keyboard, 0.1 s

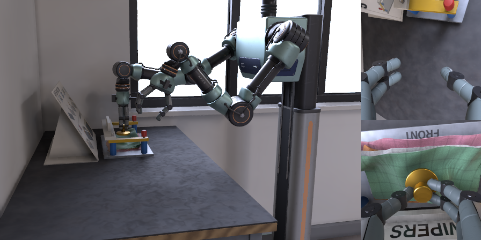R -240 335 1572, 0 100 0, 22 0 -98, 18, tips 0 -17 145, 12 18 146, -12 18 146. L -105 233 1307, -41 91 -5, 85 40 34, 59, tips 0 39 146, 12 -38 146, -12 -38 147. Base. Camera 426, 0 19 98, 100 -1 0

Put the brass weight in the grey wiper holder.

R> d1 f2 x15
